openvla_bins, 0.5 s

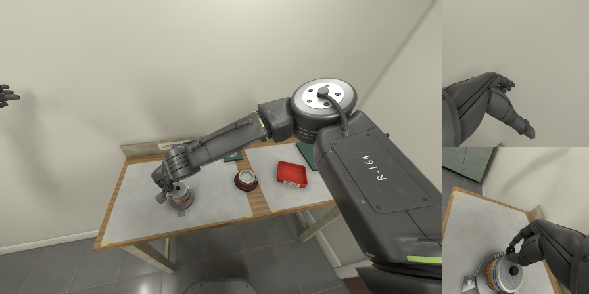R -179 136 487, -1 72 69, -87 -35 36, 4, tips 8 28 105, 16 51 106, 6 37 60, -8 34 54, -18 34 48. L -514 -131 356, 55 -40 74, 83 36 -42, 81, tips 13 10 103, 18 -89 104, 3 -90 105, -11 -90 102, -24 -88 86. Base. Camera 518, 0 -72 -69

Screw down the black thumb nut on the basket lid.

128 128 128 128 128 128 34 127 116 130 126 139 130 128 128 128 128 128 128 128 128 128 128 128 128 128 128 128 255 128 128 128 128 128 128 128 128 128 128 128 128 128 128 128 128 128 128
